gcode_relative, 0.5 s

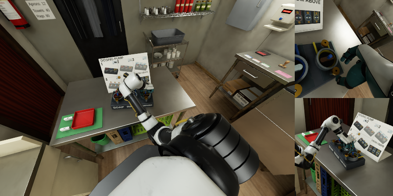R 434 -361 145, 0 0 -100, 10 -100 0, 42, tips 15 19 124, 24 75 125, 6 76 125, -10 40 66, -22 39 59. Base. Head -40 50. Camera 51 -53 683, 49 -41 -77, -64 -77 0

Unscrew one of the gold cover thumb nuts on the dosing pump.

G91 G1 X-0.7 Y-0.3 Z-33.2 A-0.2 B0.3 C-11.0 S41.5
